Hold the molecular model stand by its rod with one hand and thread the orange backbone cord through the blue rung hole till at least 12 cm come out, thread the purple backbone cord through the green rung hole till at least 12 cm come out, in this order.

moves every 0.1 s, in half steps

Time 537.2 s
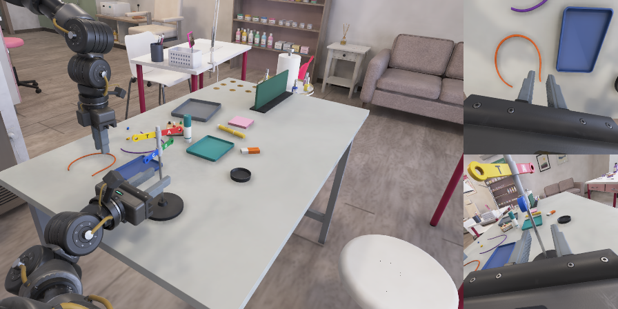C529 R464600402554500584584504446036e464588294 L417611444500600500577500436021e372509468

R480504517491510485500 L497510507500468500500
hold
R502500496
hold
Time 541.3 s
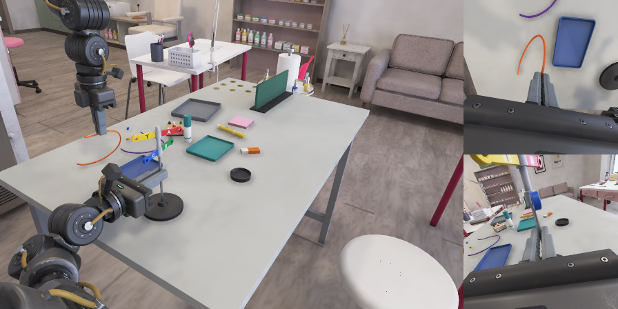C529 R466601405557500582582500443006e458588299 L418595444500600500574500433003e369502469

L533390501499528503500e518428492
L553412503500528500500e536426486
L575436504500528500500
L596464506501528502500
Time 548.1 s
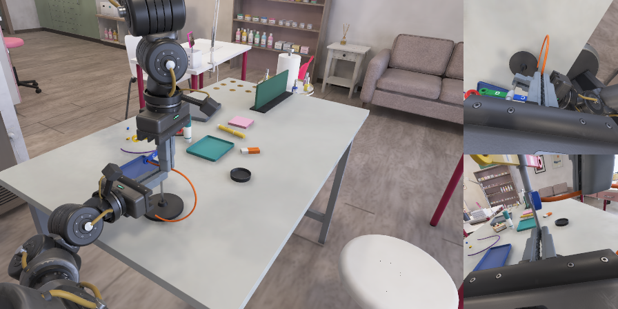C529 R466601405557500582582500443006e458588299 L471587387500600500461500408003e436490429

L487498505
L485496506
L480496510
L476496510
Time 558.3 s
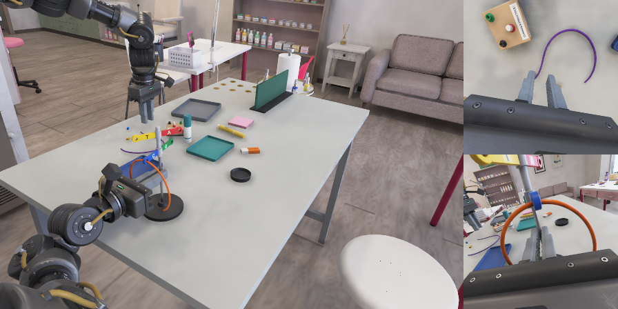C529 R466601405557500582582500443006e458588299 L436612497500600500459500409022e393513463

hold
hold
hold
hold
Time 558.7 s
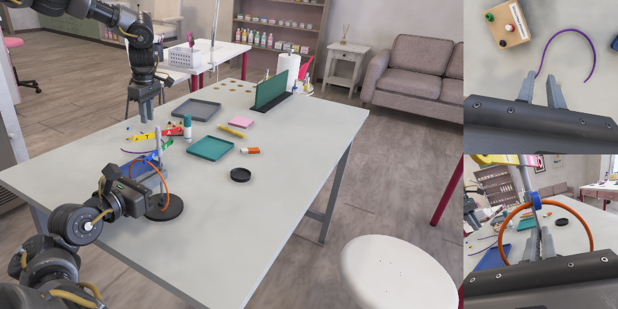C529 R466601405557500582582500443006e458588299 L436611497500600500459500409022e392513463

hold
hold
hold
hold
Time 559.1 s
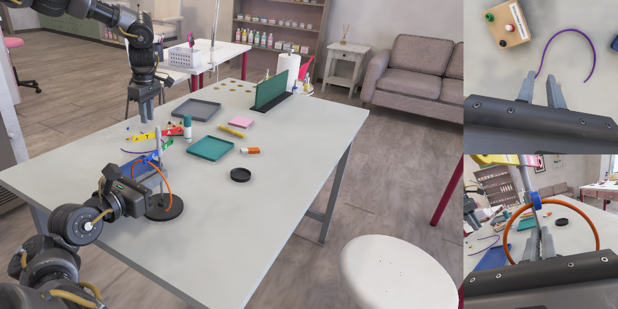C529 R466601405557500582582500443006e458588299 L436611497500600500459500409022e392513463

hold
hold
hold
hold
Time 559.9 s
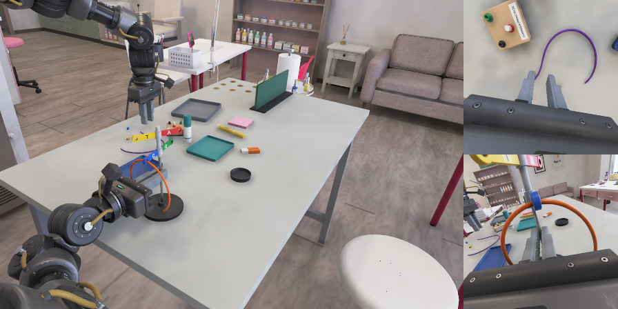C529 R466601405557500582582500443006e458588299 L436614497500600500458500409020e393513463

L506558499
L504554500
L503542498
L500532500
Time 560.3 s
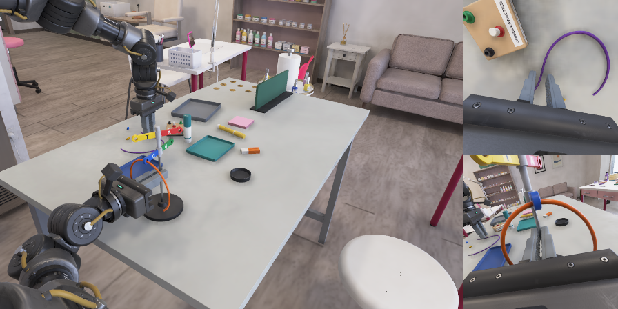C529 R466601405557500582582500443006e458588299 L437623497500600500458500409019e397522460

L500518500
L500510500
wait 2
L500500500
L500500500500500500481
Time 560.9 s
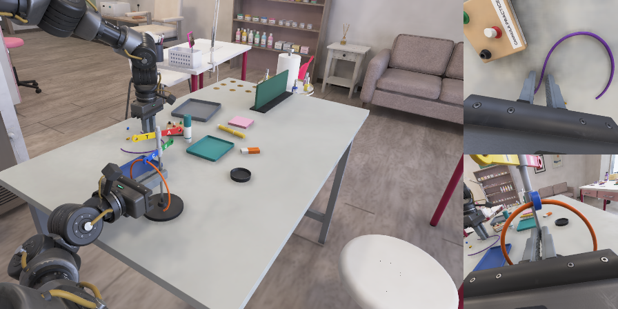C529 R466601405557500582582500443006e458588299 L437625497500600500458500409019e398524460

hold
hold
hold
hold
hold
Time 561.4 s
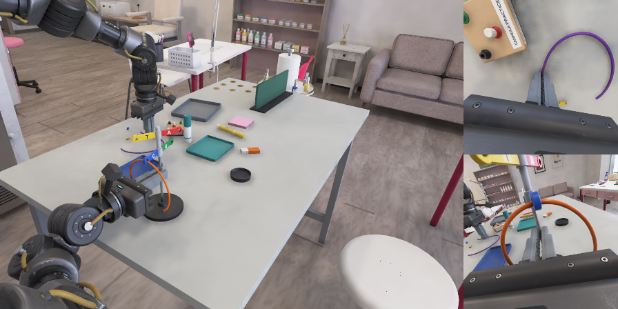C529 R466601405557500582582500443006e458588299 L437625497500600500458500409003e398524460

L498472497
L496440493
L489410478
L482404462500502500500e437420531
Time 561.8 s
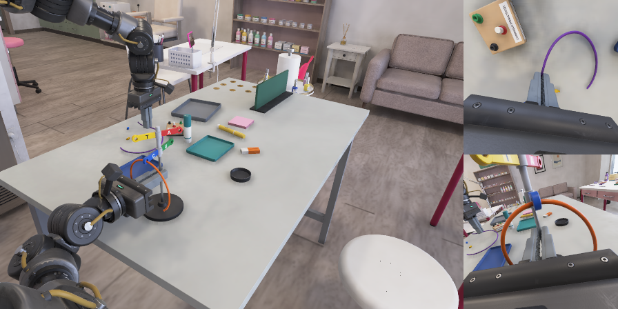C529 R466601405557500582582500443006e458588299 L435614494500600501458501409003e392516463

L480404454498510501500
L478412455499522503500
L482424462499544505500
L486434469500562507500
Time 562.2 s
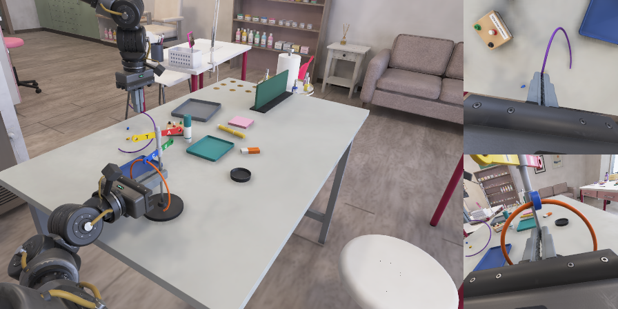C529 R466601405557500582582500443006e458588299 L432597486499600501441500419003e381502467

L488440472501572509500
L486442473501572509500e495450496
L487444470498572508500e492450495
L491448468496574509500
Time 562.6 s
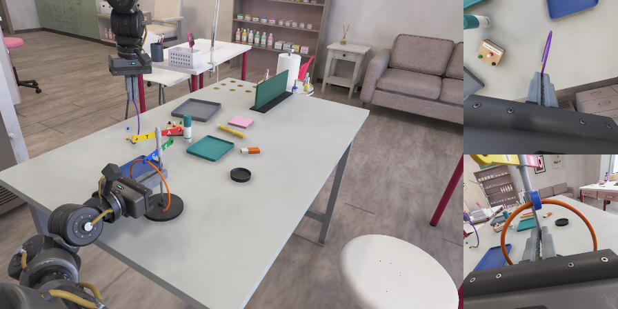C529 R466601405557500582582500443006e458588299 L429586481495600503410496457003e379493466

L496456465496574509500
L501464462496572509500
L507474456496572509500
L513482451496572509500
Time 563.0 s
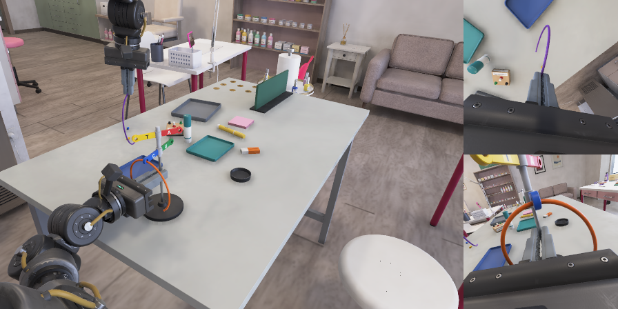C529 R466601405557499582582500443006e458588299 L430579473490599504401490505003e381487465

L519492447494572510500e539476484
L524498442494572510500
L525500441493572511500
L524500439492572510500
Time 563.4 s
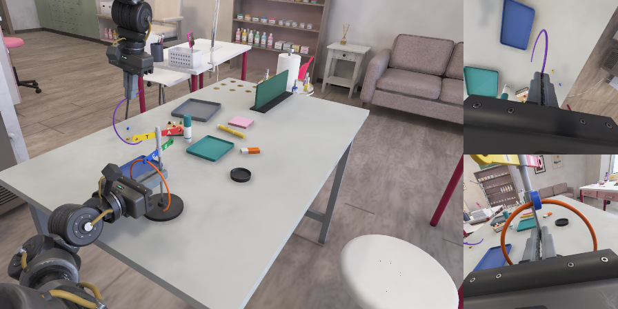C529 R466601405557499582582500443006e458588299 L434579462485599506416484552003e389483461

L525502441490570511500
L525502441490570511500
L525502441490570511500
L525502441488570512500e556488469
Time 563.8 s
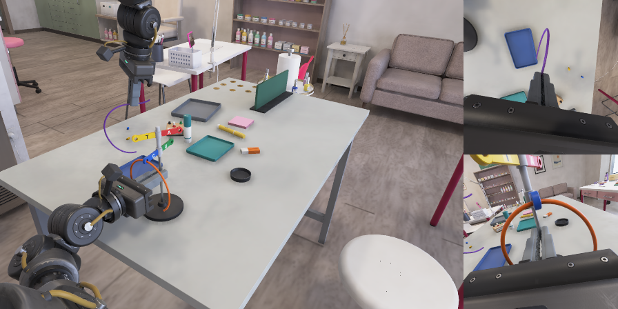C529 R466601405557499582582500443006e458588299 L439579450482598508451484586003e399481457

L524502439488572512500e557482464
L524502439487572513500e557488464
L525502441487570513500e555492463
L525502441487570513500
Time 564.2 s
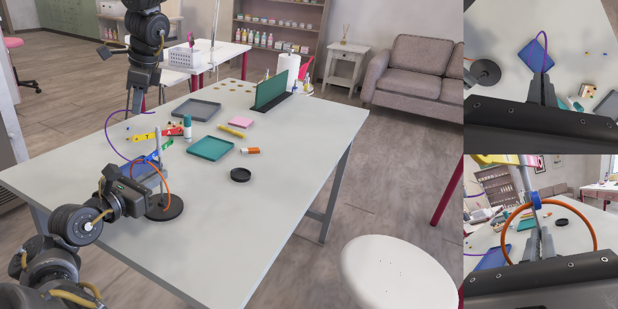C529 R466601405557499582582500443006e458588299 L444579439477597509498490599003e410479450

L526504443487570513500
L526504443487566513500
L528512446489546509500
L530520449493526504500
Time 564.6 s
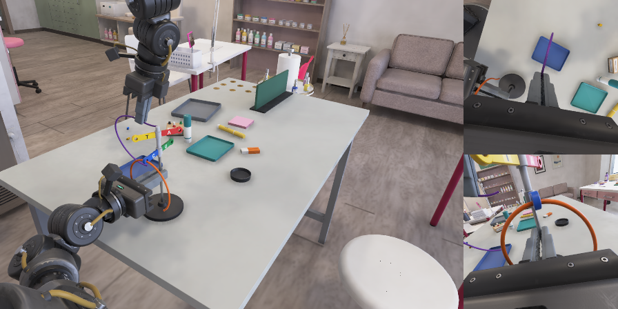C529 R466601405557499582582500443006e458588299 L449581428474596511536499593003e420479442

L534528452497510502500
L533528455
L523520468
hold
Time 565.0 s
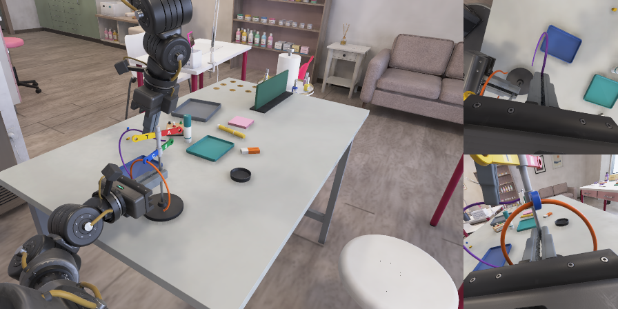C529 R466601405557500582582500443006e458588299 L455586420474596511539500592003e428483436

hold
hold
hold
hold
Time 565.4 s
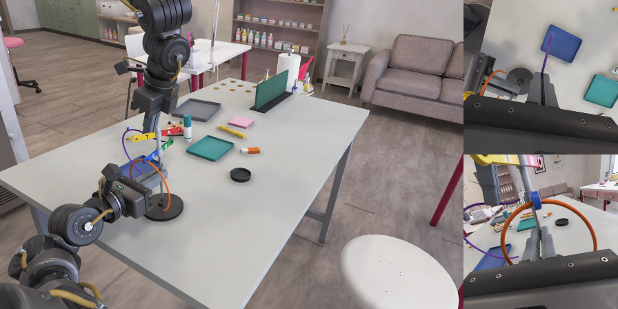C529 R466601405557500582582500443006e458588299 L455586420474596511539500592003e428483436

hold
hold
hold
hold
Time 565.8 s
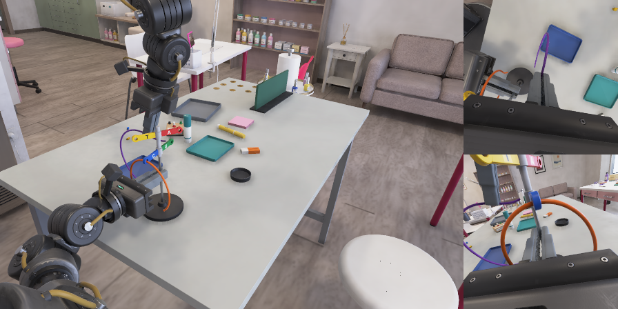C529 R466601405557500582582500443006e458588299 L455586420474596511539500592003e428483436

L507498496
L511496491
L513496490
L510498494
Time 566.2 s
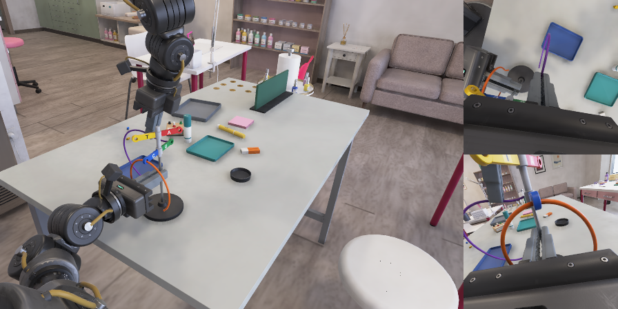C529 R466601405557500582582500443006e458588299 L457585419474596511539500592003e429483434

L510498497
L511498496
L513500495497500495500
L518502494495502487500
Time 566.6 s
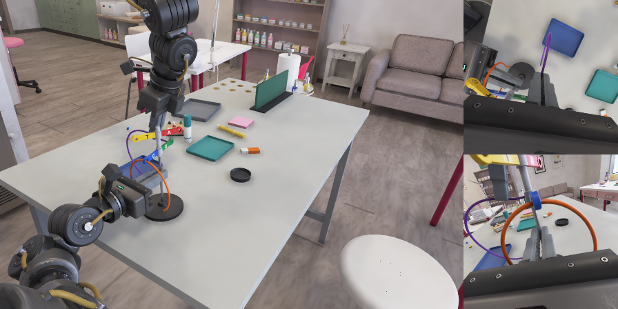C529 R466601405557500582582500443006e458588299 L459585418476597510539500592003e430483433

L519506493489502474500
L523506491486500464500
L528506488485498467500
L531502489487500475500e473502525
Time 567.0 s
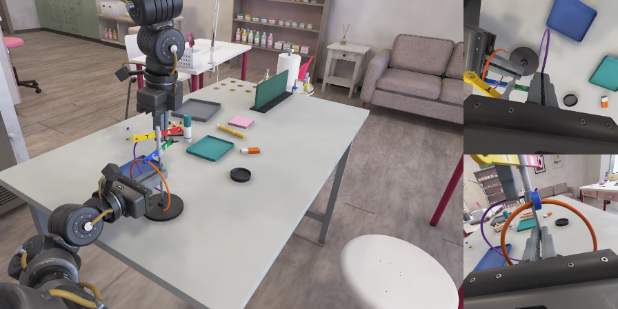C529 R466601405557500582582500443006e458588299 L464586416496600502539500592003e423484442

L523500491495500487500e491498508
hold
L502498499499500498500
L500500500
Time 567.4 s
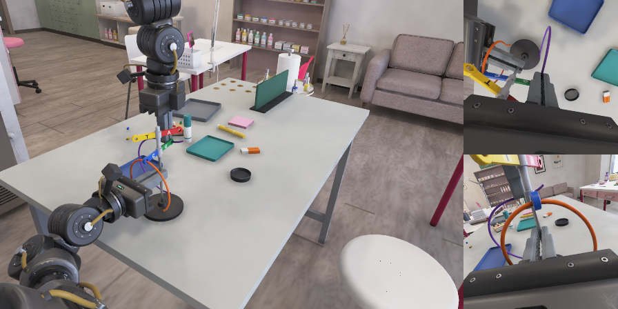C529 R466601405557500582582500443006e458588299 L466586416500600500539500592003e421484443

hold
hold
hold
L500500500500500500510
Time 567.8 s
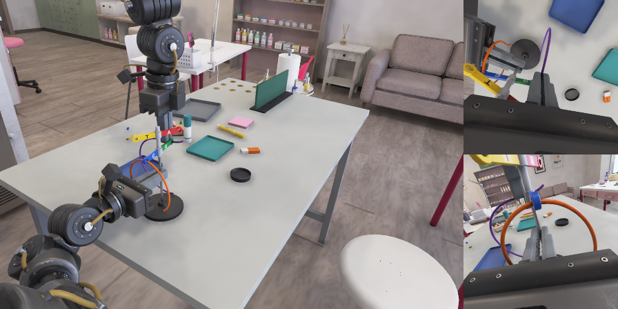C529 R466601405557500582582500443006e458588299 L466586416500600500539500592003e421484443

hold
hold
hold
L500490500498500497500
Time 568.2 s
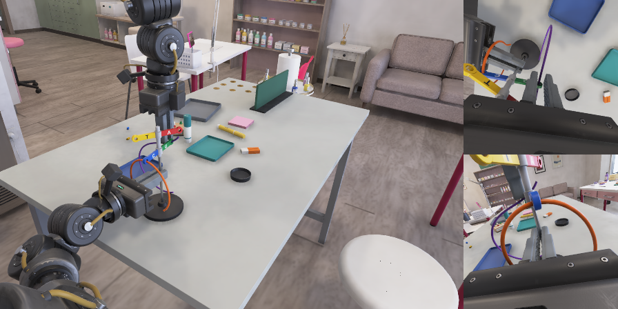C529 R466601405557500582582500443006e458588299 L466586416500600500539500592013e421484443

L501476502494502490500
L507468503484504477500
L513474502475504466500
L518482499467506457500
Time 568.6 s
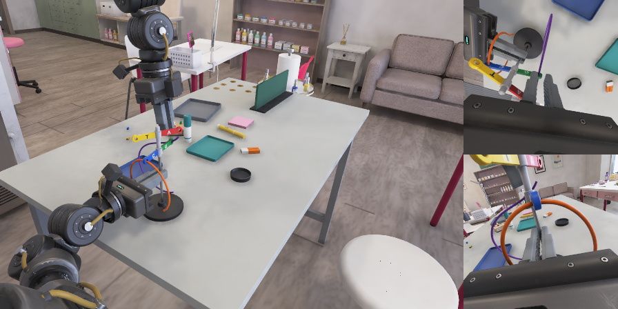C529 R466601405557500582582500443006e458588299 L468581416517598488542504591013e411484451

L519488493465506456500
L519490489468506458500
L518492487476504468500
L513496490485502479500
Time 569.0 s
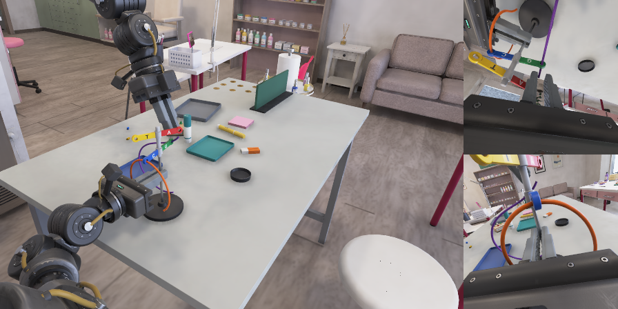C529 R466601405557500582582500443006e458588299 L471579414539587470547510588013e394493462

hold
L501500497
hold
hold
L504510495502494499500
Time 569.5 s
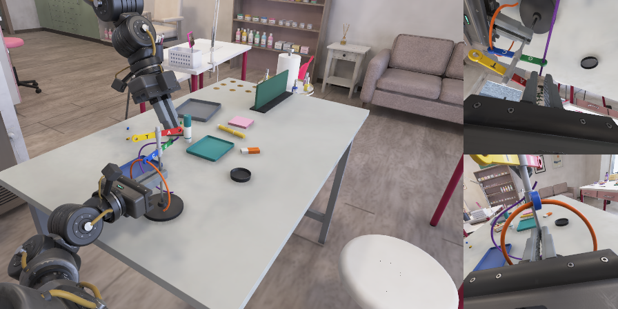C529 R466601405557500582582500443006e458588299 L472579414541585468547510588013e392495463

L508520490503488498500
L510524489503490498500
L509520492
hold
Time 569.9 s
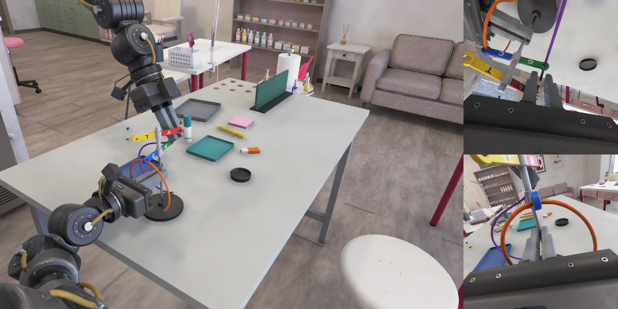C529 R466601405557500582582500443006e458588299 L473583412544585472542508590013e395498462

L502506499
hold
L500500500500500500487
hold
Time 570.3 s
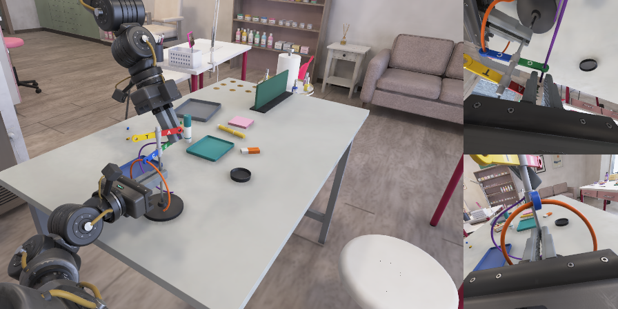C529 R466601405557500582582500443006e458588299 L474584412544585472542508590013e395498462

hold
hold
hold
hold
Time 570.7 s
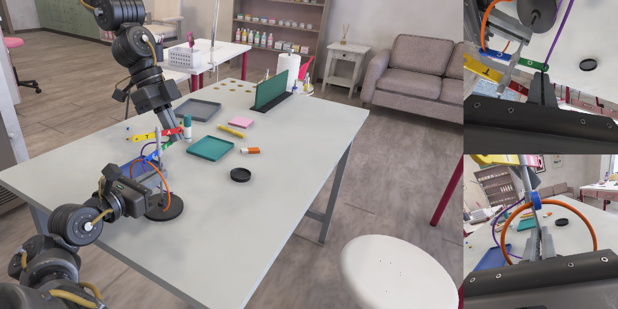C529 R466601405557500582582500443006e458588299 L474583412544585472542508590002e395498462

hold
hold
hold
hold
hold
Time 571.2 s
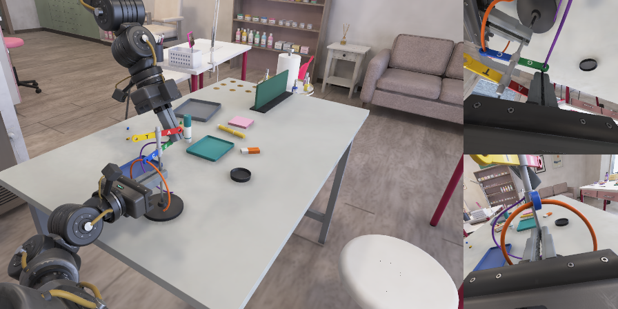C529 R466601405557500582582500443006e458588299 L474583412544585472542508590002e395498462

L511506507
L522512513501500502500e520498490
L534516510503500505500
L540514502508500509500
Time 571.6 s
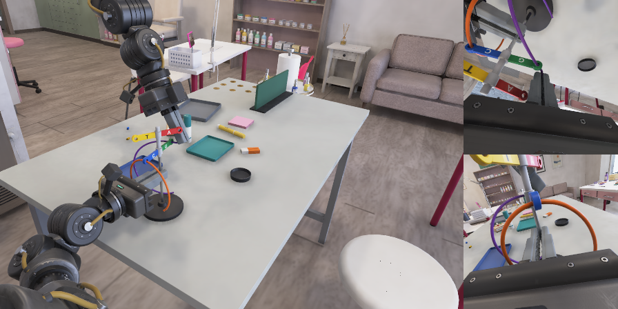C529 R466601405557500582582500443006e459589299 L478586414542586472542508590002e398498460

L549510489514498520500
L557510478520498530500
L564514467524498537500
L566524458526500540500
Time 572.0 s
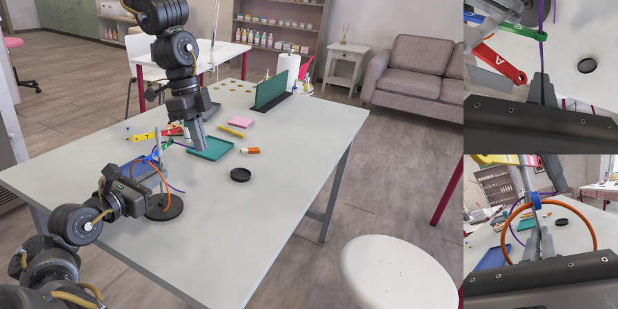C529 R466601405557500582582500443006e458589299 L489588409524596484540505592002e419494447

L562530456525498539500
L557534459523498535500
L545530466518498526500
L532522476513500518500
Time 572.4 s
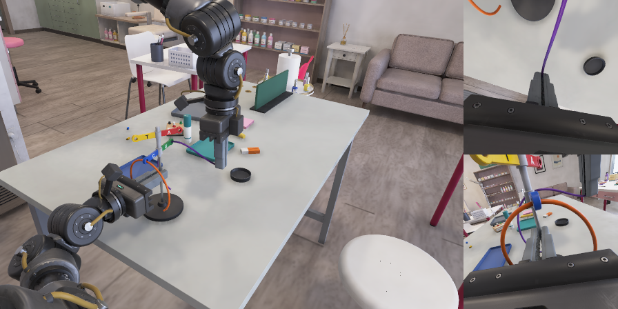C529 R466601405557500582582500443006e458589299 L499594402502600498538501592002e442496420

L516512488508500509500
hold
hold
hold
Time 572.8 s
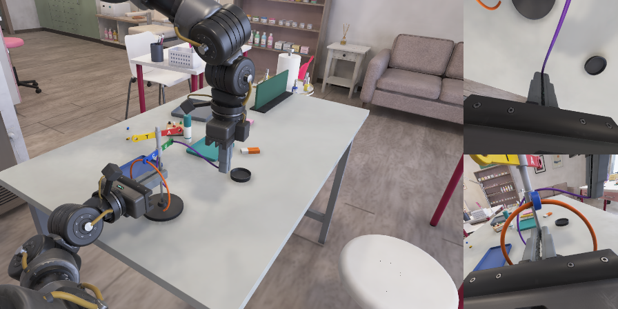C529 R466601405557500582582500443006e459589299 L501595401500600500538500592002e446498413

hold
hold
hold
hold
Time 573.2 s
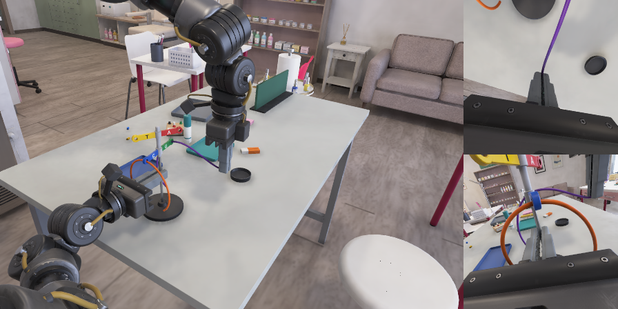C529 R466601405557500582582500443006e459589299 L501595401500600500538500592002e446498413

hold
L500500500500500500522
hold
hold
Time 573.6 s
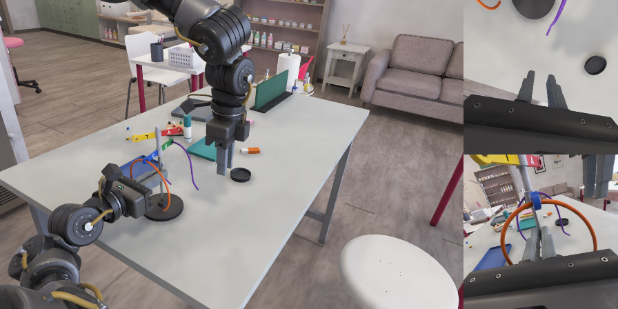C529 R466601405557500582582500443006e459589299 L501595401500600500538500592024e446498413

hold
L500492500
L500460500
R500500500500500500514 L500428500
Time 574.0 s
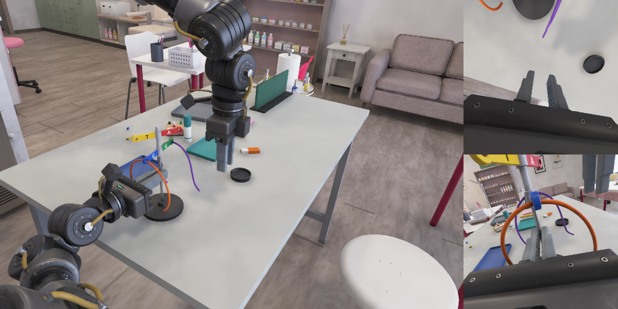C529 R466601405557500582582500443006e459589299 L501591401500600500538500592024e446496414

L500408500
L499406498
L500406500
R496500493 L500414500
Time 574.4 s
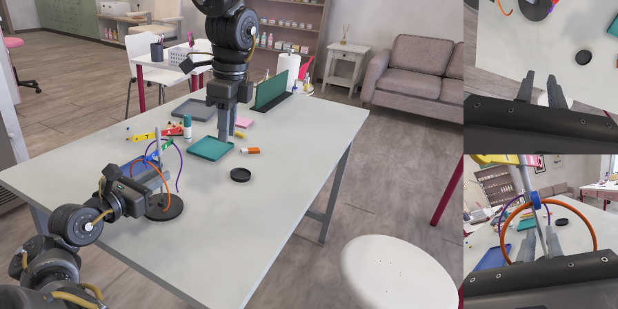C529 R466601405557500582582500443020e459589299 L501573401500600500538500592024e443484414

R477500465500494500500 L500444500
R458500437500486500500e508518430
R451502417500482500500e509522409
R453500414500482500500e503524398
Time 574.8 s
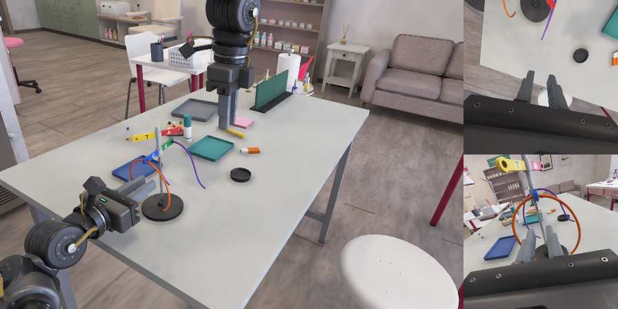C529 R458601393550500587587500450020e460591288 L501568401500600500538500592024e442479413

R452500412500482500500
R458498421500484500500
R472498449
R489500481502496499500
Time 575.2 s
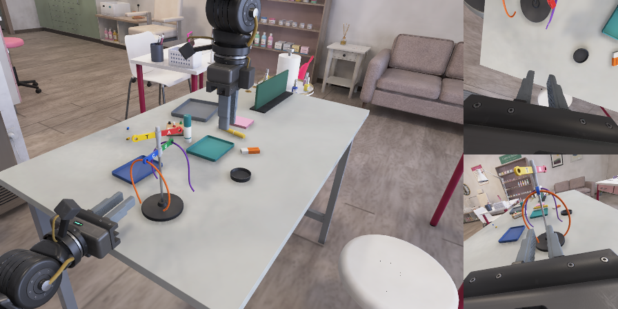C529 R451600380542501591591500458020e462594273 L501568401500600500538500592024e442479413

hold
hold
R500500500
hold
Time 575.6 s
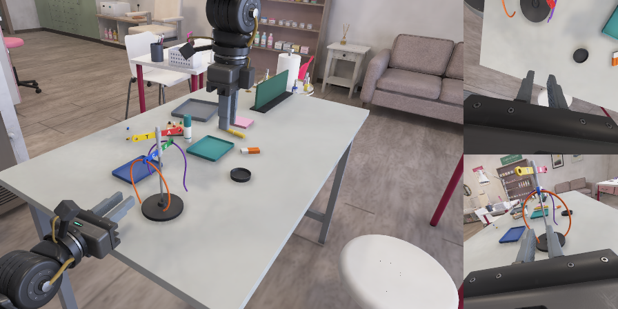C529 R452601380542500591591500458020e462594272 L501568401500600500538500592024e442479413

hold
L499498498
hold
hold
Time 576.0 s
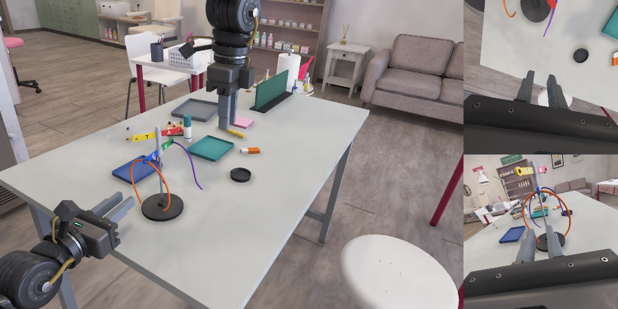C529 R452601380542500591591500458020e462594272 L501568401500600500538500592024e442479413

hold
hold
hold
hold
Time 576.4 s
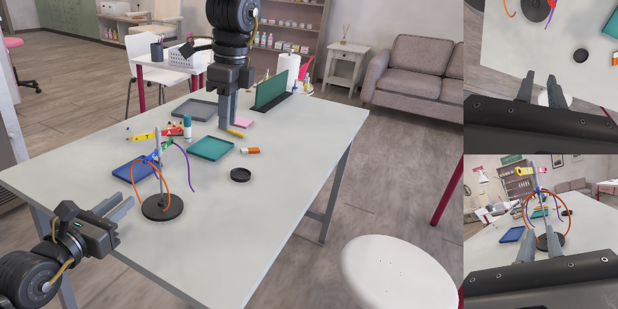C529 R452601380542500591591500458020e462594272 L501568401500600500538500592024e442479413

hold
hold
hold
hold
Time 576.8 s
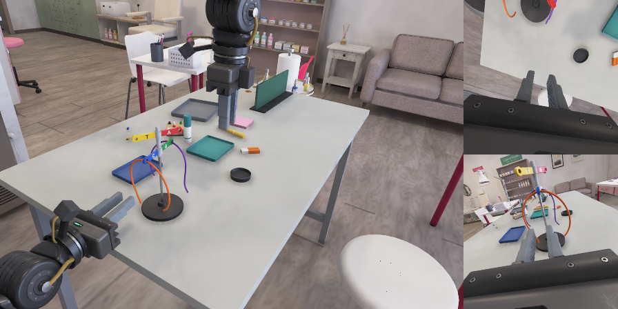C529 R452601380542500591591500458020e462594272 L501568401500600500538500592024e442479413

hold
hold
hold
hold
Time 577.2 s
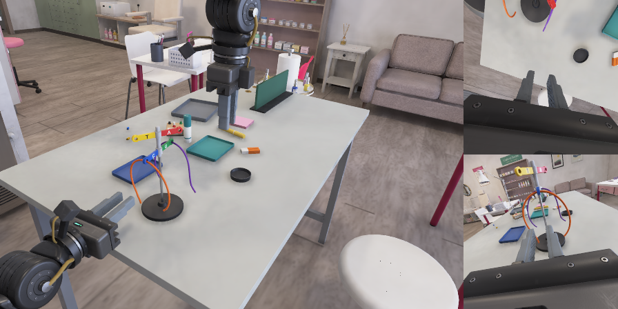C529 R452601380542500591591500458020e462594272 L501568401500600500538500592024e442479413

hold
hold
hold
hold
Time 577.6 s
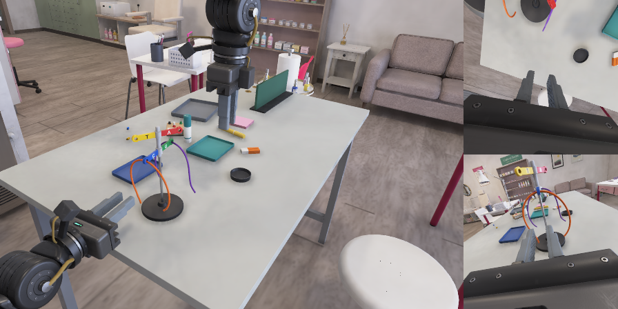C529 R452601380542500591591500458020e462594272 L501568401500600500538500592024e442479413

hold
hold
hold
hold
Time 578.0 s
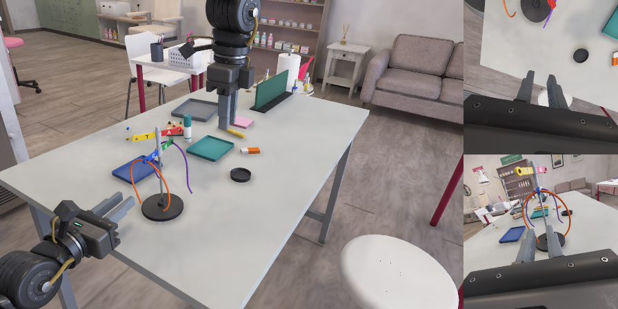C529 R452601380542500591591500458020e462594272 L501568401500600500538500592024e442479413

hold
hold
hold
hold
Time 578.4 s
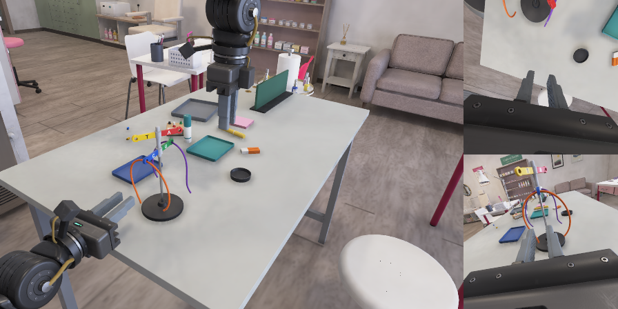C529 R452601380542500591591500458020e462594272 L501568401500600500538500592024e442479413

hold
hold
hold
hold
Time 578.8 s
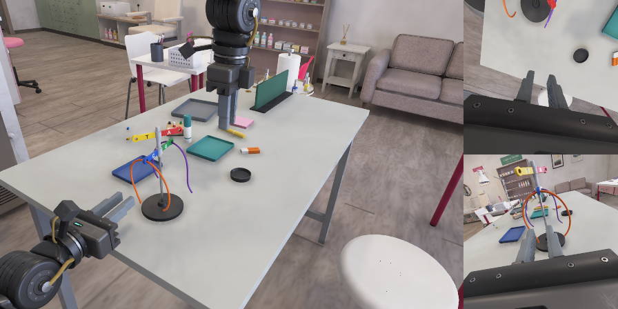C529 R452601380542500591591500458020e462594272 L501568401500600500538500592024e442479413

hold
hold
hold
hold
